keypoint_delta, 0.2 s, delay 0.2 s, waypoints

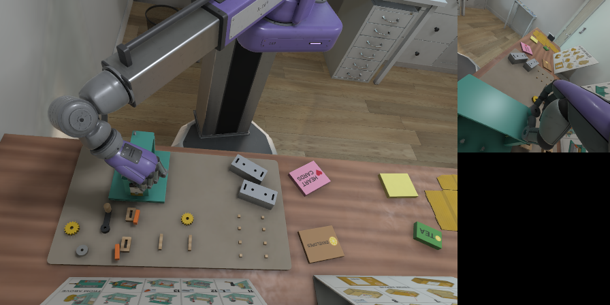R -87 654 369, 0 100 1, 99 0 -14, 6, tips 18 30 104, 18 67 105, 6 36 87, -8 31 78, -18 32 70. Base. Camera 766, 14 81 58, 98 -18 0

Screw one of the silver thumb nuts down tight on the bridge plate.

R499500501517499514484500486t501506497i502490496m500497494r500498494l503499495 B500500500
